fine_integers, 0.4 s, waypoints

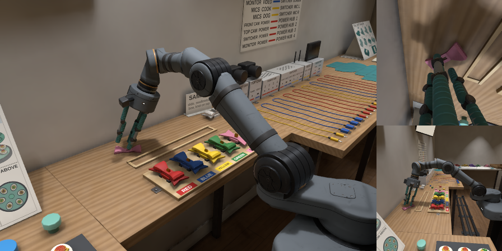R 742 142 901, 23 32 -92, -52 -76 -40, 37. Base. Camera -52 613 1383, 65 -63 -43, -69 -72 0
74230,14238,90144,-26266,8087,-1753,3737,0,0,0

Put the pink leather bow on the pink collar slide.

74408,14210,88053,-26074,8733,-1868,2041,4,7,1
